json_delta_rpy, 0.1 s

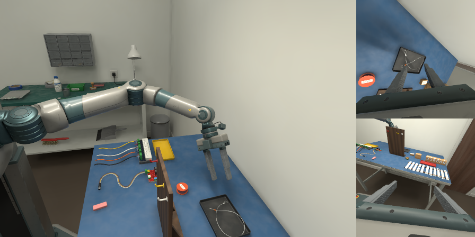R 710 -40 199, -4 88 -47, 100 6 1, 128. L 341 904 146, 57 6 -82, 72 45 53, 60. Camera 858 490 723, -82 34 -45, 37 93 3

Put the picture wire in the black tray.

{"left": {"position": {"x": -0.3, "y": 0.0, "z": 0.7}}}
